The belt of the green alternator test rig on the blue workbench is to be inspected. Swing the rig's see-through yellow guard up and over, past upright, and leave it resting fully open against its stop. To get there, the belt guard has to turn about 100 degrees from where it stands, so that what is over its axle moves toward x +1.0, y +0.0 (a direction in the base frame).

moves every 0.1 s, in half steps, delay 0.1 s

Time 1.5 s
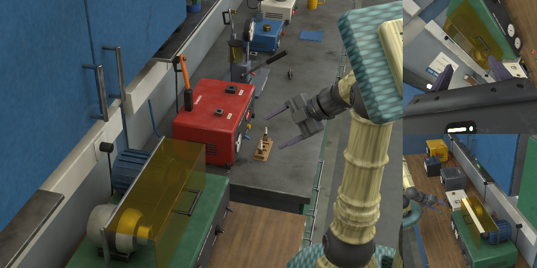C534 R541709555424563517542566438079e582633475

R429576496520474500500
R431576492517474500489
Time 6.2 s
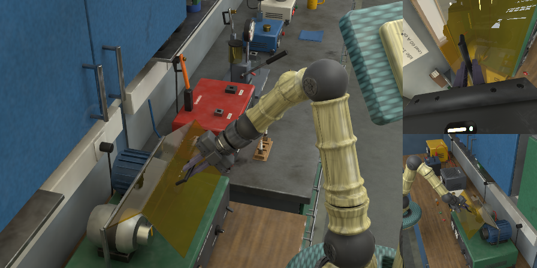C534 R482732547424565498564574479012e563640505

R440434521501498498500
R435438522502498497500
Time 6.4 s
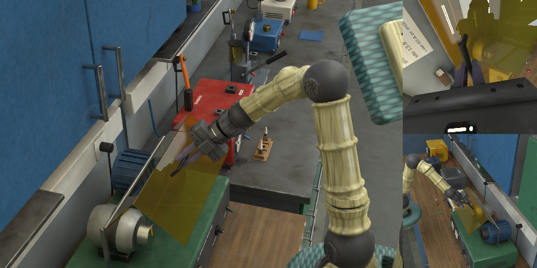C534 R477725548425566498565573479012e562639502

R430446526501498496500
R425452525
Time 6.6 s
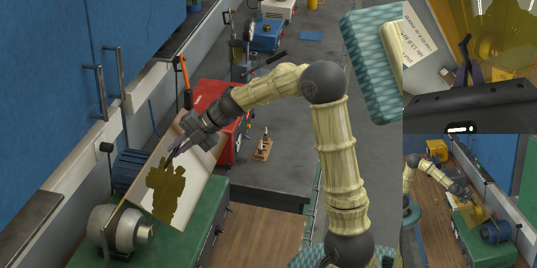C534 R471718550426567498566572479012e560640502

R425462525501498498500
R428470524501498498500
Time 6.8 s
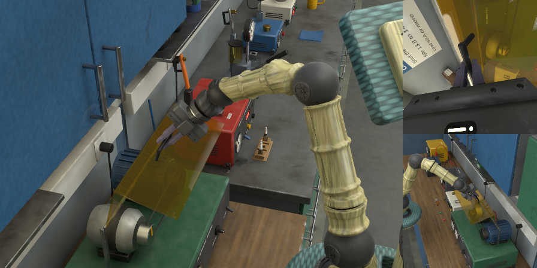C534 R463713552427568497567571478012e556641503

R436480523501498498500
R444486519501498498500
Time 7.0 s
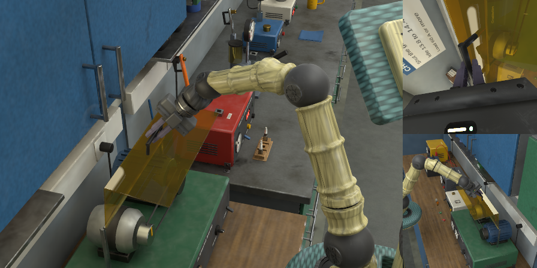C534 R456709555427569497568570478012e552643505

R455492517501498498500
R462496515
